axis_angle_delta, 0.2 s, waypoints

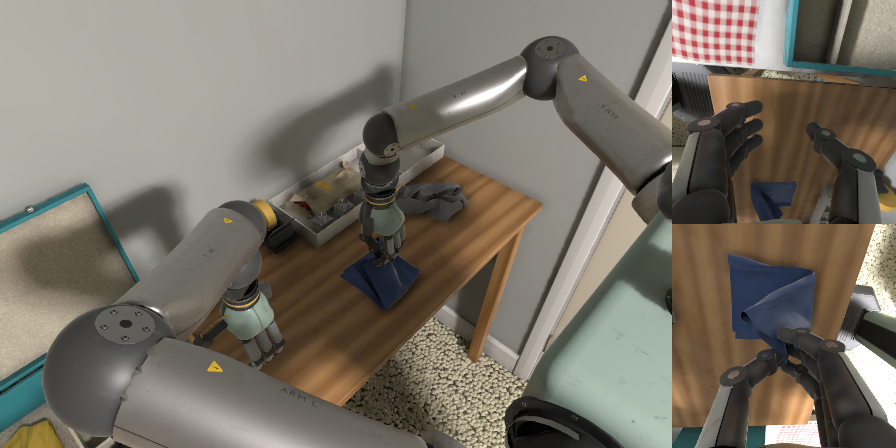R 552 -148 112, -7 -1 -100, -98 -19 7, 0, tips 0 -7 145, 23 2 145, 0 10 149, -23 2 146. L 560 194 134, 7 0 -100, 100 2 7, 49, tips 0 34 145, 23 -33 147, 0 -32 147, -23 -33 147. Base. Camera 96 406 886, 53 -49 -69, -70 -72 -3

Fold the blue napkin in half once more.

right position: 1.2 0.2 -1.1; rotation: -0.03 0.23 0.97 2.6; thumb: 0.0 0.5 -0.2; index: 0.0 0.0 0.0; middle: 0.0 -0.9 -0.3; ring: 0.0 0.0 0.0
left position: 0.0 0.0 0.0; gripper: 4.9; thumb: 0.0 0.1 0.0; index: 0.0 0.0 0.0; middle: 0.0 0.0 0.0; ring: 0.0 0.0 0.0
base: 0.0 0.0 0.0
